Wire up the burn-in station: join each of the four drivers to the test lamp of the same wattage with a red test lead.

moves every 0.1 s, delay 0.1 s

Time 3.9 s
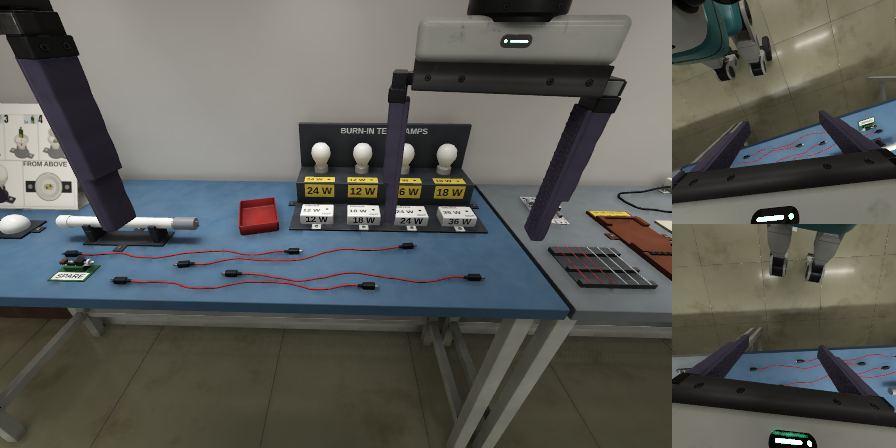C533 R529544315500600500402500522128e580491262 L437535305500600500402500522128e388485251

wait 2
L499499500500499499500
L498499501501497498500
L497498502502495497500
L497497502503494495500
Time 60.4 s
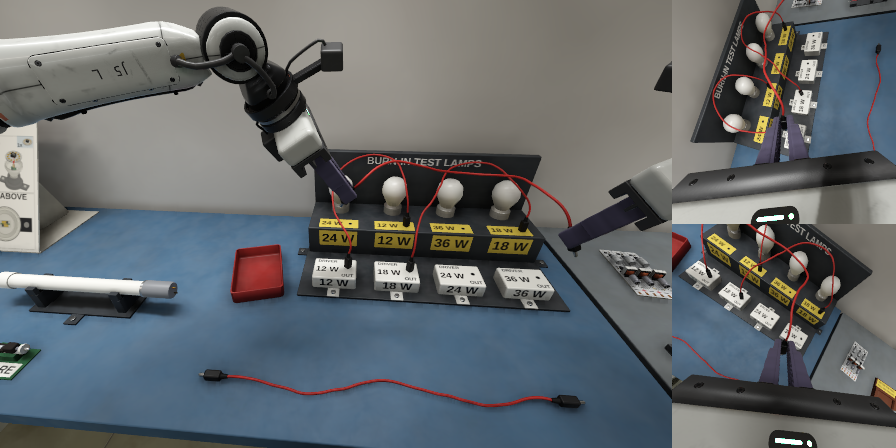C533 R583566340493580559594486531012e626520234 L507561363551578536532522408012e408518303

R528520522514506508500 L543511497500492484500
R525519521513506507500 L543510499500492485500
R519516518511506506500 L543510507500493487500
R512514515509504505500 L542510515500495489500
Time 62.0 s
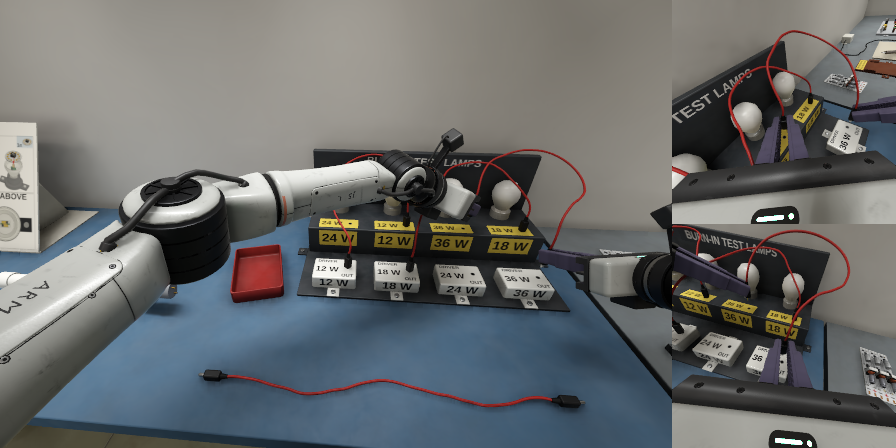C533 R596592362491550586599500511012e629540236 L568582389570550551559500419012e460543311

L499501501
hold
hold
hold
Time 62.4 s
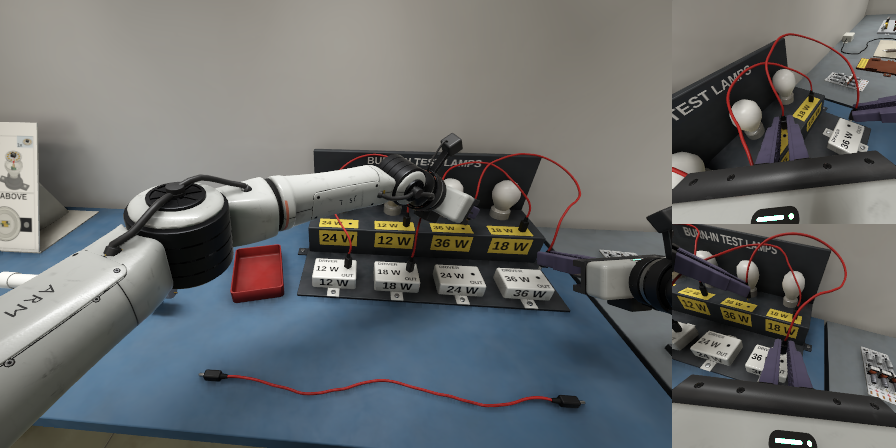C533 R596593362491550586599500510012e629541236 L568584389570550551559500419012e460544310

hold
hold
hold
hold
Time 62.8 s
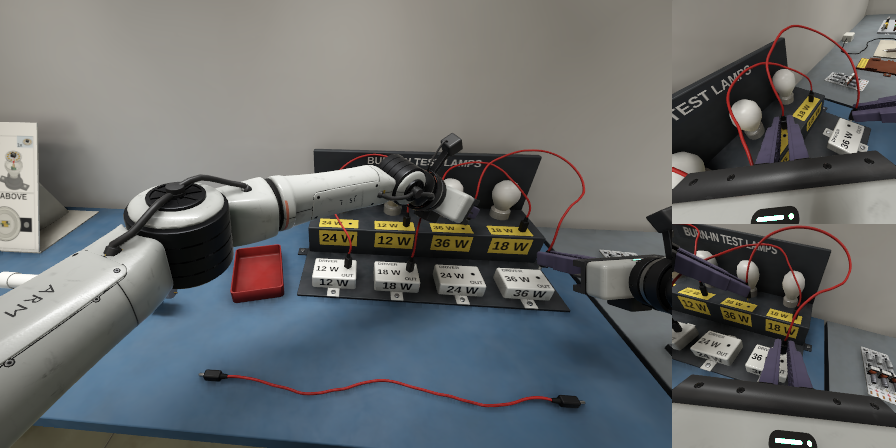C533 R596593362491550586599500510012e629541236 L568584389570550551559500419012e460544310

hold
R500502499 L500502500
R501504499 L499505501
R502507499 L499508502
R502510500499500500500 L499510503499500500500
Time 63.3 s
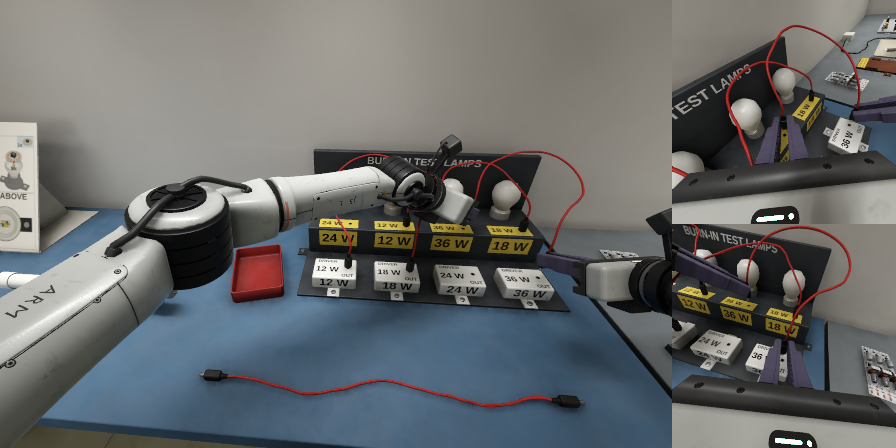C533 R596594362491550586599500511012e629542236 L567585390570550551559500419012e461545310

R501510500 L499510501
R500509500e500502503 L499509501
R500508500e499500502 L500508501
R500508500e499502503 L501509500
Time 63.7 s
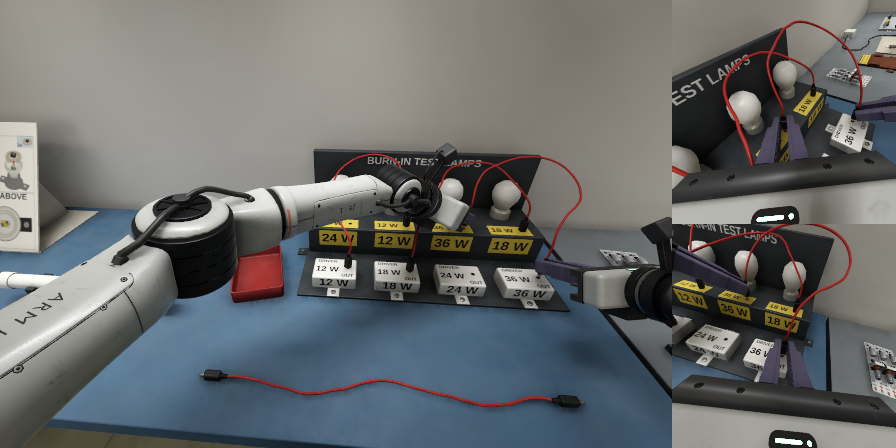C533 R596598362491550586599500511012e629542237 L567588391570551550559499419012e461547310

R500508500e500504501 L501509500
R500509500 L501510500500500501500e502499499
Le503499499
hold
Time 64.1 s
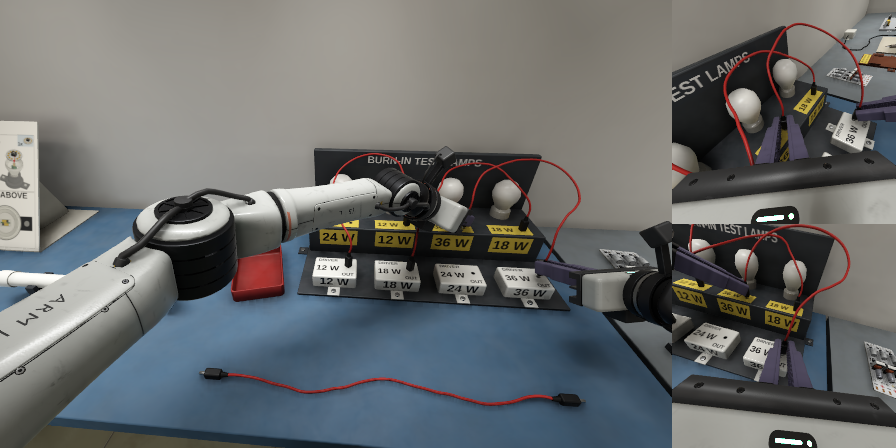C533 R597598362491549587599500510012e629543237 L567589391570550551559500419012e461547311

hold
R500509501 L501510500
R500510501 L501513500
R500512501 L501517500
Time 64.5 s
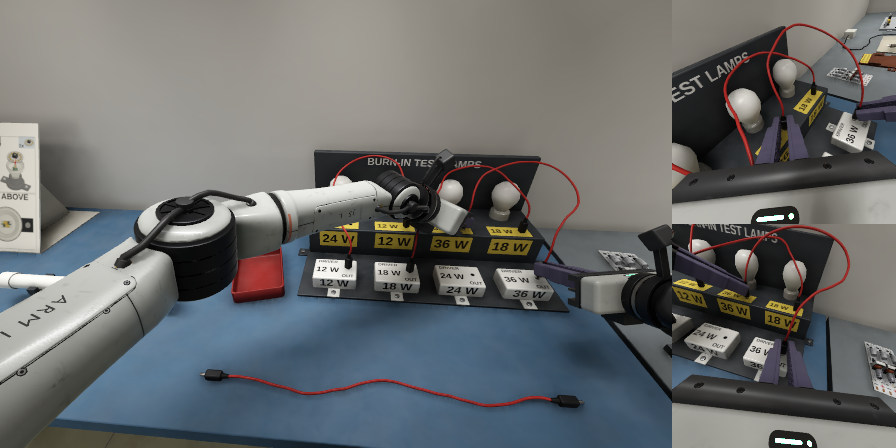C533 R597599362491549587599500510012e629544238 L567590391570549551559500419012e461548311

R500514501 L501522500
R500515501 L501524501
R500516501 L501523501
R500517501 L501524501
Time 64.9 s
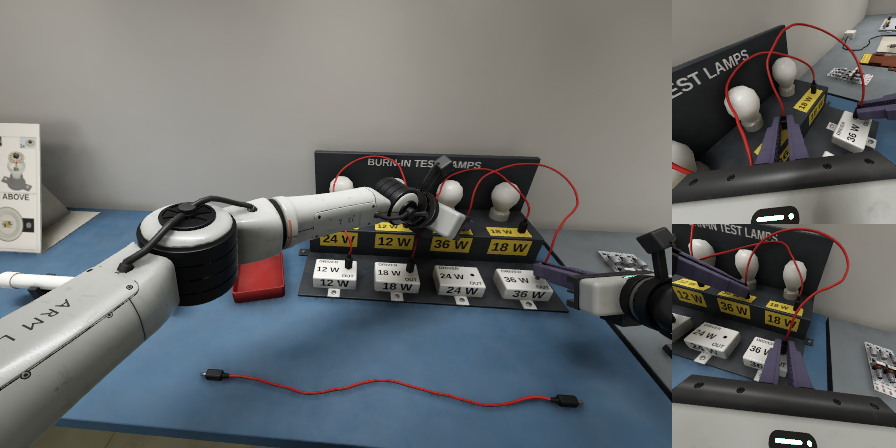C532 R597599363491548587599500510012e629545238 L567591392571548552559500419012e462550311

L501525501
hold
hold
L501522501
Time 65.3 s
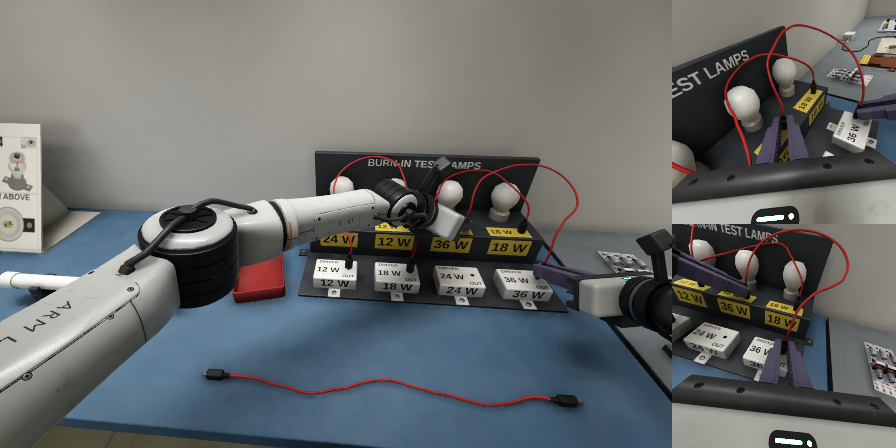C532 R597599363491548587599499510012e629545238 L568591392571547552559500419012e462550311

L501519501
L501513501
L501506500
L501502500
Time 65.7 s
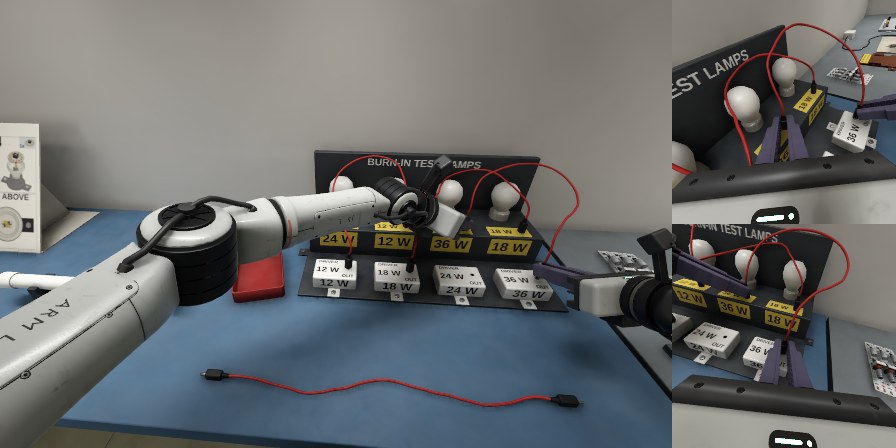C533 R597599362491548587599500511012e629545237 L567591391570549552559500419012e461548311

L501498500
hold
R501517501497501500500 L501497500
R500521501 L501498500
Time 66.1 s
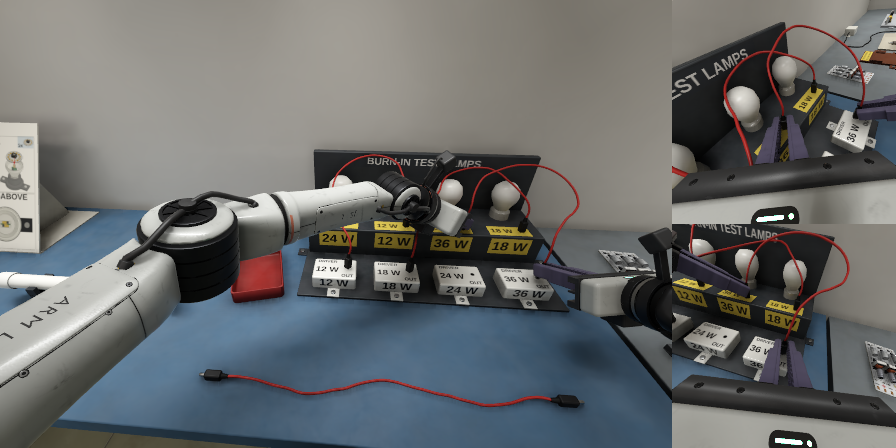C533 R596599362491548587599500510012e629545237 L567591391569551551559500419012e462548310

R500525501
R500525501 L500499500
R500529500 L501500500
R500531500
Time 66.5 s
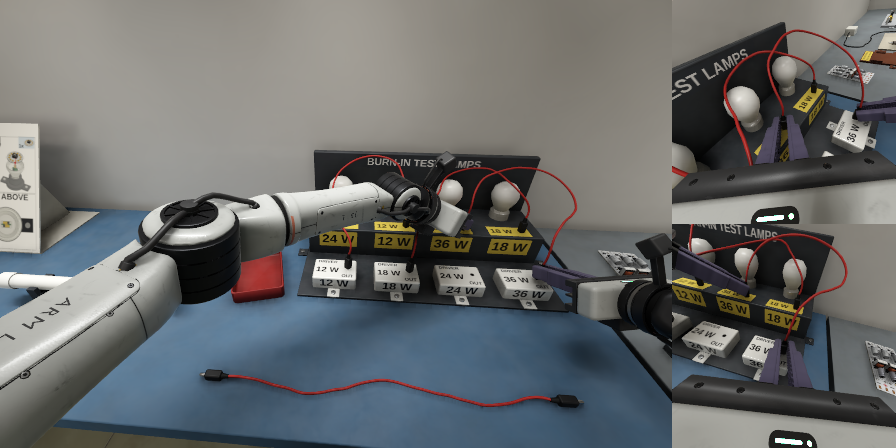C533 R597601362491547588599500510012e629547237 L567591391569550551559501419012e462548311

hold
R500532500
hold
R500531500
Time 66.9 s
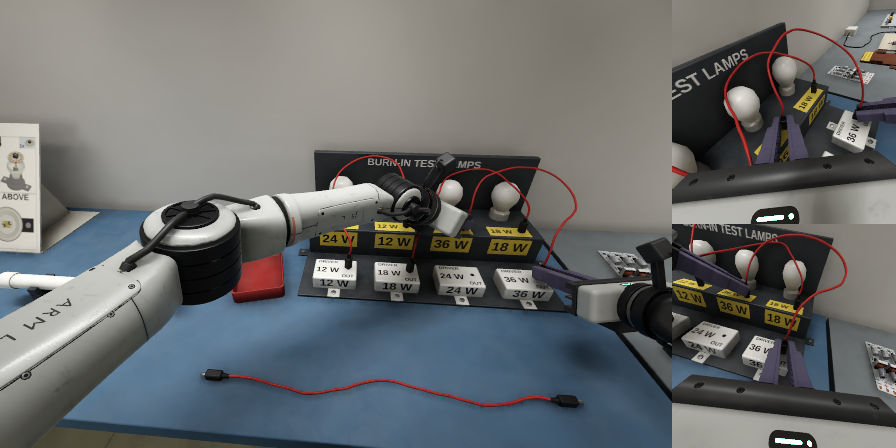C533 R597601363491545589599500510012e629549236 L567591391570550551559501419012e463548311

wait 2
R500528500
R500525500
R500519500
R500512500
R500505500
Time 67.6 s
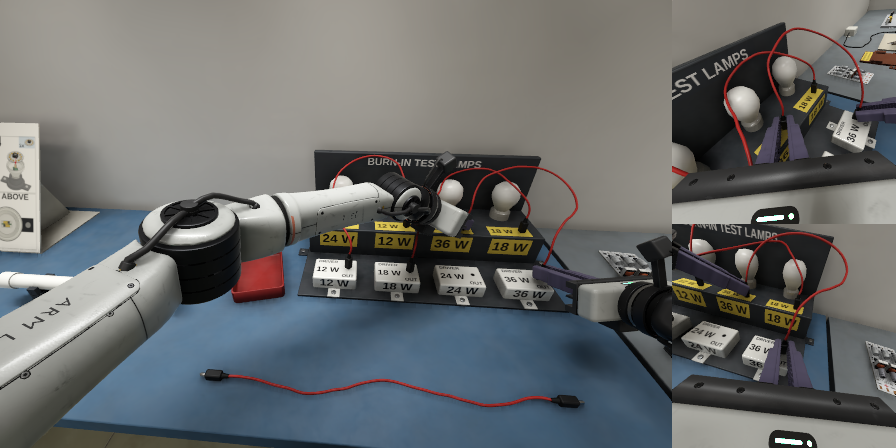C533 R597601362491546588599500510012e629547236 L567591391570550551559500419012e462548310

R500499500
R500497500
R500495500
R500496499
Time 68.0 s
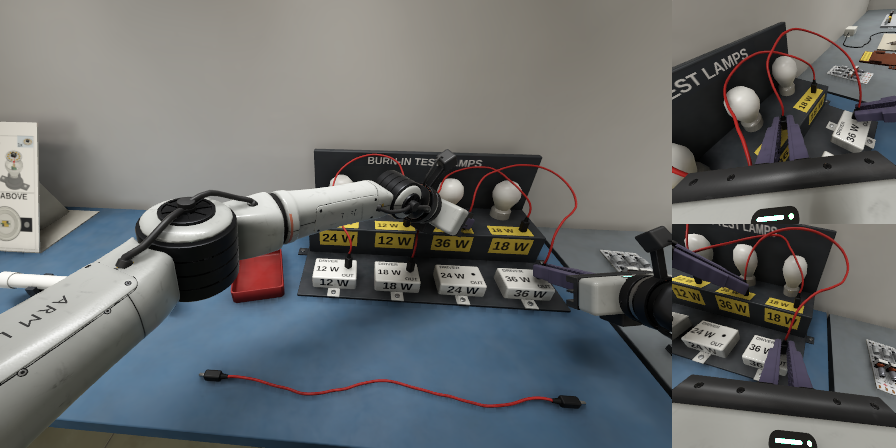C533 R596601362491551586600500510012e628544237 L567591390570551551559500419012e462547310

hold
R500497499
R500498499
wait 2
R500498499500500500510 L500500500500500500510
hold
R500498499500500500517 L500500500500500500517
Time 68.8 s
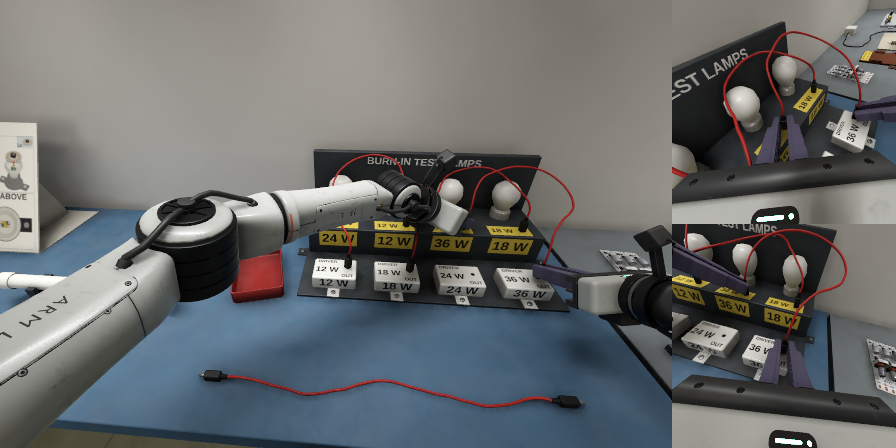C533 R596601362491551586600500510012e628544237 L567591390570551551559500419012e462547310

hold
hold
hold
hold
hold
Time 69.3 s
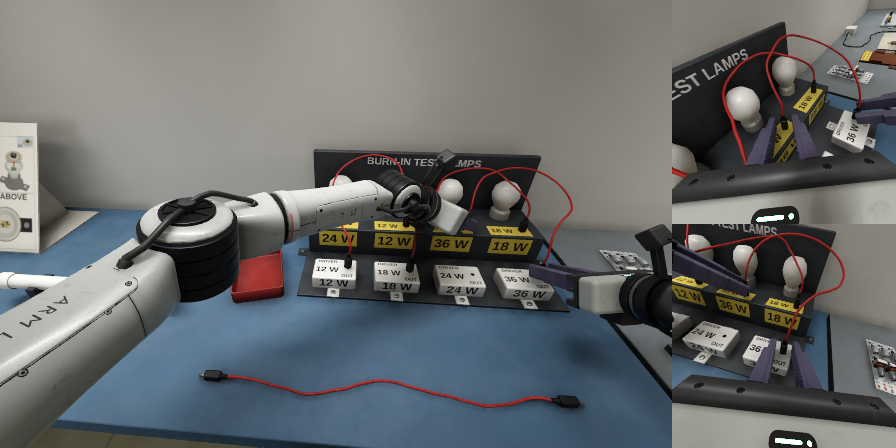C533 R596600362491551586600500510029e628544237 L567591391570551551559500419029e462547310

hold
R500499499 L499500499
R501496494 L495496496
R501492489 L489491493
R501489485 L481486488
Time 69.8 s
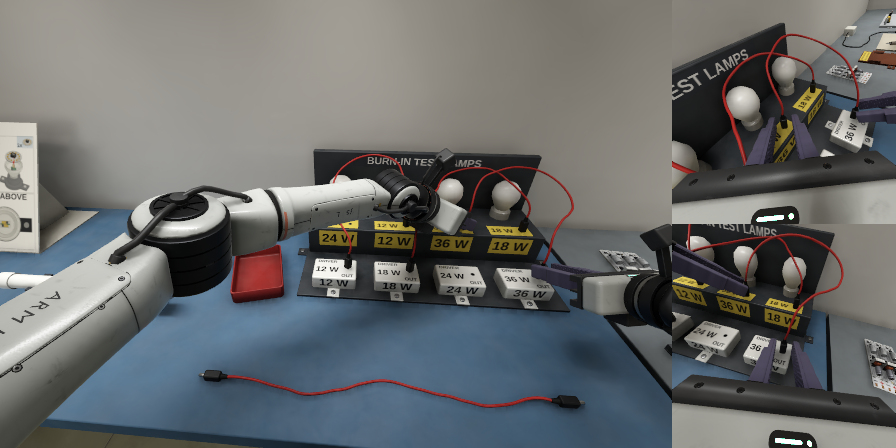C533 R597599360491551586600500510029e629544236 L566590389570551551559500419029e460546311

R502486482 L473483481
R501485482e504491482 L467480476
R501486484 L464478473
R501486486 L462478473
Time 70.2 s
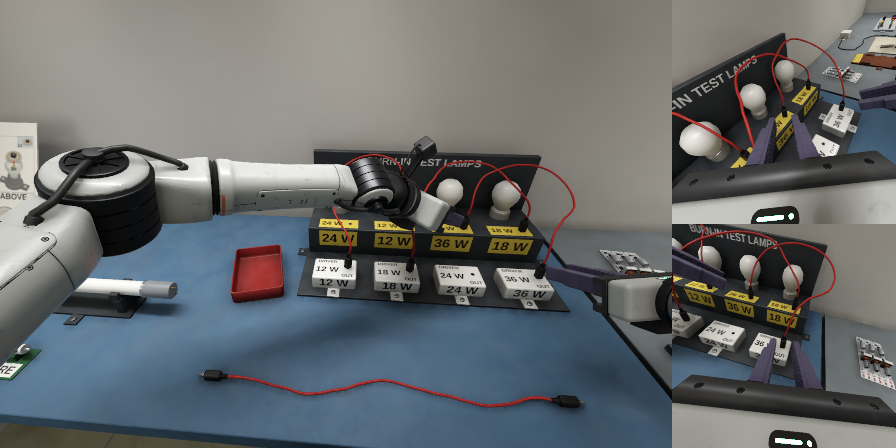C533 R597592352491551586600500510029e632540226 L551580379570551551559500419029e437534313

R501486487 L461478472
R502487487 L462478472e454483490
R502487487 L463478473
R501489489 L468481477
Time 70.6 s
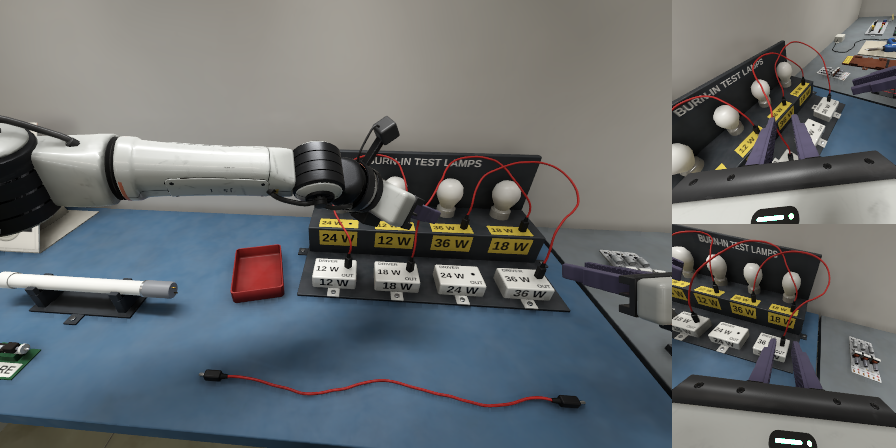C533 R598586346491551586600500510029e633539219 L534570367570551551559500419029e416528309

R500492492 L475486482
R500495496 L485492489
R501498498 L494496495
hold
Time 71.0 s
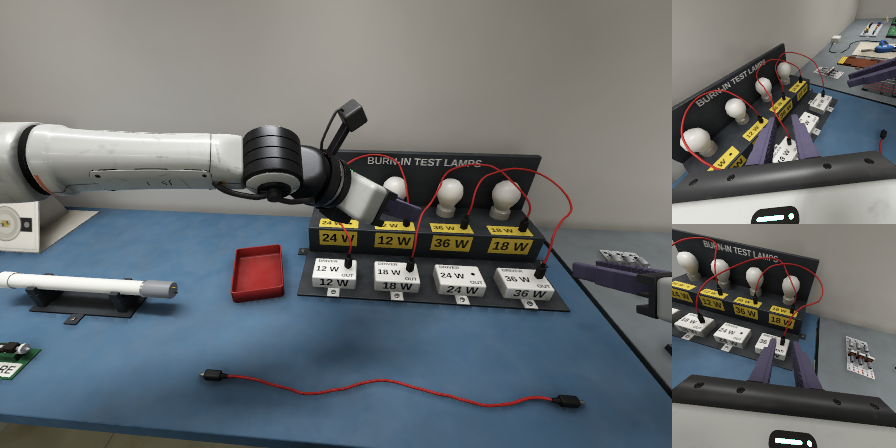C533 R598583343491551586600500510029e633539217 L527566361570551551559500419029e408526306

L499500500
hold
hold
hold
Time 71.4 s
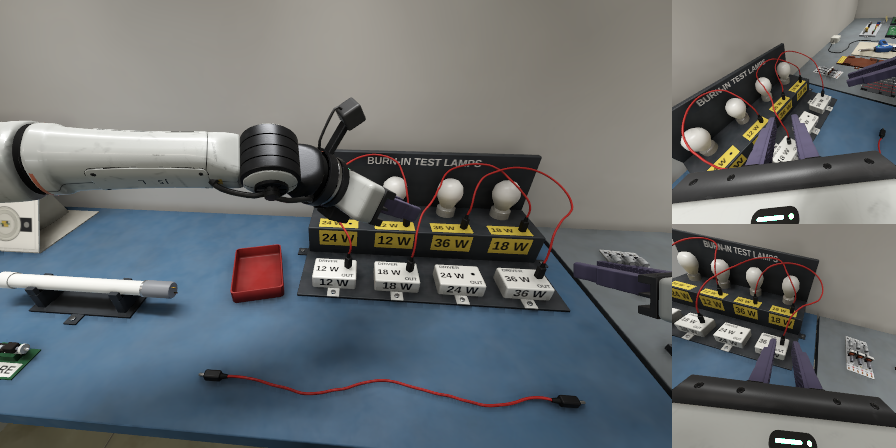C533 R598583343491551586600500510029e633539217 L527566361570551550559500419029e408526306

hold
hold
hold
hold
R499499499499499498500 L498500498500500502500
